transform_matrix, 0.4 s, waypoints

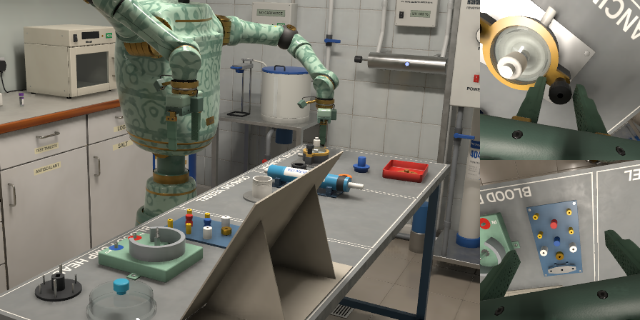R 308 -479 225, 0 0 -100, 0 100 0, 110. L 436 351 71, 0 0 -100, -31 95 0, 36. Base. Camera 1057 -1883 601, -38 89 -26, 92 40 3
right matrix: -1.000 0.001 -0.001 0.308 0.001 1.000 0.000 -0.479 0.001 0.000 -1.000 0.225; gripper: 0.110
left matrix: -0.952 -0.306 -0.004 0.436 -0.306 0.952 -0.002 0.351 0.004 0.000 -1.000 0.071; gripper: 0.036
base: 0.000 0.000 0.000

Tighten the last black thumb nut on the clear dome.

right matrix: -1.000 0.002 0.000 0.308 0.002 1.000 0.000 -0.479 0.000 0.000 -1.000 0.225
left matrix: -0.936 -0.353 -0.011 0.436 -0.353 0.936 0.002 0.351 0.010 0.006 -1.000 0.071
